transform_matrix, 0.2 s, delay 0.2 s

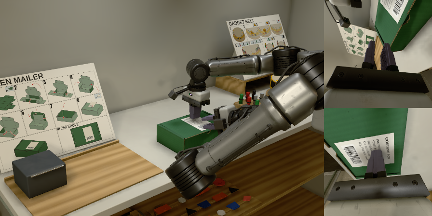R 587 66 94, 0 0 -100, 100 -2 0, 0. L 454 134 130, 93 15 -34, -34 0 -94, 17. Base. Camera -373 1031 673, 71 -59 -38, -63 -77 2
right matrix: 0.020 1.000 -0.001 0.587 1.000 -0.020 0.002 0.066 0.002 -0.001 -1.000 0.094; gripper: 0.000
left matrix: 0.144 -0.343 0.928 0.454 -0.988 0.002 0.154 0.134 -0.055 -0.939 -0.339 0.130; gripper: 0.017
base: 0.000 0.000 0.000

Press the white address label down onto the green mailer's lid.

right matrix: 0.019 1.000 -0.004 0.564 1.000 -0.019 0.002 0.067 0.002 -0.004 -1.000 0.080
left matrix: 0.147 -0.340 0.929 0.459 -0.987 0.010 0.160 0.206 -0.064 -0.940 -0.334 0.149; gripper: 0.070
